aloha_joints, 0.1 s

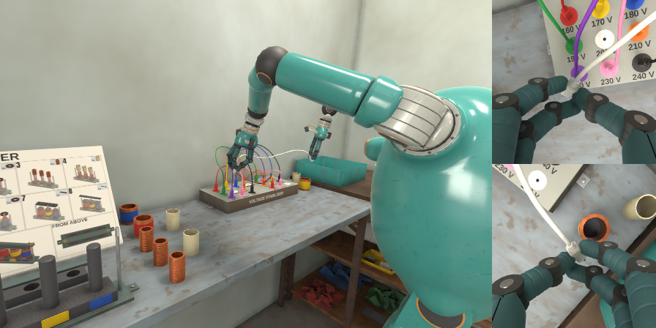R joints 94 68 -86 81 103 -68 80, 576 -290 180, 18 13 -97, 66 -75 2, 0, tips 0 -8 143, 12 13 147, -12 -1 142. L joints 115 43 -115 77 -77 59 -53, 610 166 173, 29 11 -95, -24 -95 -18, 0, tips 0 7 143, 12 -13 146, -12 1 143. Torso joints 482. Base. Camera -166 860 411, 71 -67 -21, -68 -73 5
[2.009, 0.758, -2.005, 1.343, -1.349, 1.023, -0.918, 0.00, 0.000, 0.007, 0.143, 0.012, -0.013, 0.146, -0.012, 0.001, 0.143, 1.639, 1.185, -1.497, 1.413, 1.793, -1.194, 1.398, 0.00, 0.000, -0.008, 0.143, 0.012, 0.013, 0.147, -0.012, -0.001, 0.142, 0.482, 0.000, 0.000, 0.000]

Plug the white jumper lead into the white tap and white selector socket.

[2.000, 0.777, -1.991, 1.339, -1.353, 0.953, -0.793, 0.00, 0.000, -0.003, 0.138, 0.012, 0.002, 0.139, -0.012, 0.005, 0.140, 1.625, 1.183, -1.484, 1.384, 1.900, -1.125, 1.425, 0.00, 0.000, 0.003, 0.138, 0.012, -0.006, 0.139, -0.012, -0.004, 0.141, 0.481, 0.000, 0.000, 0.000]
